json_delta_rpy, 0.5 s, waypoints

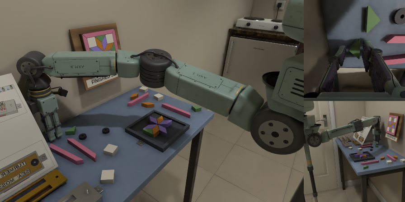R 758 428 30, 0 0 -100, -96 -30 0, 36. Base. Camera 71 487 486, 71 -51 -48, -58 -82 2

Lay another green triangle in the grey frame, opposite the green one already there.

{"arm": {"position": {"x": 0.2, "y": -0.2, "z": 0.4}, "rotation": {"roll": 0.0, "pitch": 0.0, "yaw": 0.5}, "grip": 0.14}, "base": {"forward": 0.1, "left": -0.1, "turn_left": 0.0}}
